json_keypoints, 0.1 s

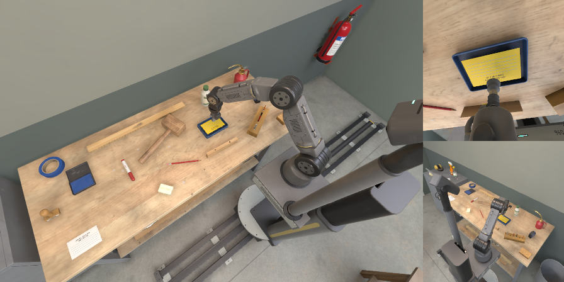R 560 165 71, 0 0 -100, 1 -100 0, 40. Base. Camera 44 606 992, 38 -33 -86, -57 -82 6
{"arm": {"points": [559.7, 165.3, 191.1, 559.5, 195.1, 71.1, 560.1, 135.1, 71.2]}, "base": [0.0, 0.0, 0.000]}

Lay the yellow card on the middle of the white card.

{"arm": {"points": [559.6, 165.3, 177.1, 559.5, 195.1, 57.1, 560.1, 135.1, 57.2]}}
